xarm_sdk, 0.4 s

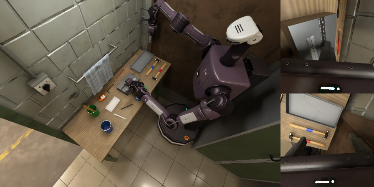R 517 -437 266, 0 0 -100, 0 -100 0, 110. L 664 -29 56, 63 -41 -66, 55 -35 75, 0. Base. Camera 449 576 998, 7 -49 -87, -98 -18 3
right.set_servo_cartesian([517.5, -436.9, 265.6, -180.0, 0.1, 0.0])
right.set_gripper_position(850)
left.set_servo_cartesian([663.9, -29.3, 55.7, 131.1, 0.0, 57.4])
left.set_gripper_position(0)
base.move(0.0, 0.0, 0.0)

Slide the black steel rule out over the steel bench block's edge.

right.set_servo_cartesian([517.9, -437.0, 265.7, -180.0, 0.0, 0.0])
left.set_servo_cartesian([678.1, 7.1, 51.8, 131.8, -0.2, 57.6])
left.set_gripper_position(2)
